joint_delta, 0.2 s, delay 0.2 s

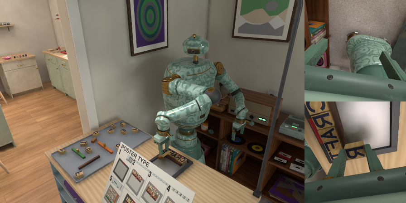R joints 103 -7 111 131 75 84 27, 245 -471 931, -1 0 -100, 7 -100 -1, 39. L joints 25 43 -54 116 75 -110 92, 331 207 762, 0 0 -100, 0 -100 0, 110. Torso joints 339. Base. Camera 981 -1140 1711, -70 57 -42, 65 76 -4

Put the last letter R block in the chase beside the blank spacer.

R499497500498500501506491 B500500500
